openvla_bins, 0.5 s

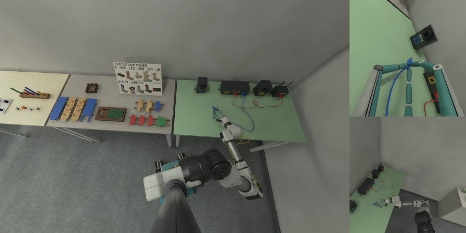R 363 -63 1165, -25 -62 75, 77 -60 -23, 9, tips 0 -8 199, 14 8 200, -5 8 199. Base. Camera 1099, 0 -40 -92

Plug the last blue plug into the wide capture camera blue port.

125 121 115 126 111 145 0 128 128 128 128 128 128 128 128 128 128 128 128
